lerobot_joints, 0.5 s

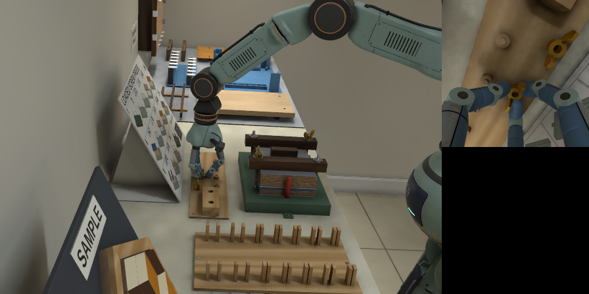R joints 9 64 64 1 48 -13, 629 -100 12, 0 0 -100, 100 6 0, 13, tips 0 -15 146, 12 8 146, -12 8 146. Torso joints 321. Base. Camera 471 1237 671, 8 -92 -40, -99 -11 7
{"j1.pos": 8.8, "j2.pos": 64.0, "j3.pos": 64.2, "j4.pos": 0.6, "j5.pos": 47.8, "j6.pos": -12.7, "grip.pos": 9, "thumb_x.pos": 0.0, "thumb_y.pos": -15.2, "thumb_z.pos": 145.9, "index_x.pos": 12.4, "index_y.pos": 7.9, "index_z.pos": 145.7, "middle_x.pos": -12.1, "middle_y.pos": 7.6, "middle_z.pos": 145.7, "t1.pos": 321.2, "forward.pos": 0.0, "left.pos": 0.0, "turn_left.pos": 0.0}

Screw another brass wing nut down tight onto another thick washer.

{"j1.pos": 8.9, "j2.pos": 60.0, "j3.pos": 67.1, "j4.pos": 0.6, "j5.pos": 48.8, "j6.pos": -12.6, "grip.pos": 0, "thumb_x.pos": 0.0, "thumb_y.pos": -6.5, "thumb_z.pos": 142.1, "index_x.pos": 3.5, "index_y.pos": 1.9, "index_z.pos": 140.8, "middle_x.pos": -4.4, "middle_y.pos": 2.1, "middle_z.pos": 141.3, "t1.pos": 321.2, "forward.pos": 0.3, "left.pos": 0.0, "turn_left.pos": 0.0}
